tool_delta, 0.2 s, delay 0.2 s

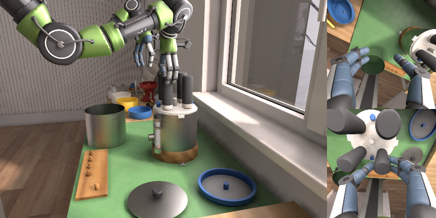R 11 147 833, -1 100 0, 38 0 -93, 32, tips 0 -24 146, 12 24 147, -12 25 147. L -83 119 1063, 0 100 1, 60 0 -80, 55, tips 0 37 145, 12 -35 146, -12 -36 147. Base. Camera 452, 0 29 96, 100 1 0

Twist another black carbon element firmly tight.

R500500501501500507482t500519493i500485495m500484495 L500500500t500499500i500500500m500500500 B500500500
